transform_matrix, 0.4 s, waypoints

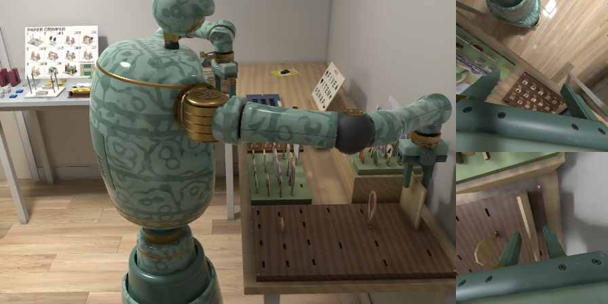R 610 -379 118, 0 0 -100, 91 -42 0, 40. L 320 222 220, 0 0 -100, 0 100 0, 110. Base. Camera -249 -1078 748, 36 81 -47, 91 -42 -2
right matrix: 0.418 0.909 -0.003 0.610 0.909 -0.418 -0.002 -0.379 -0.004 -0.002 -1.000 0.118; gripper: 0.040
left matrix: -1.000 0.000 -0.001 0.320 0.000 1.000 0.000 0.222 0.001 0.000 -1.000 0.220; gripper: 0.110
base: 0.000 0.000 0.000

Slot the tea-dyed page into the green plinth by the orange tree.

right matrix: 0.416 0.909 -0.002 0.611 0.909 -0.416 -0.001 -0.378 -0.002 -0.001 -1.000 0.119
left matrix: -1.000 0.000 0.000 0.320 0.000 1.000 0.000 0.222 0.000 0.000 -1.000 0.220
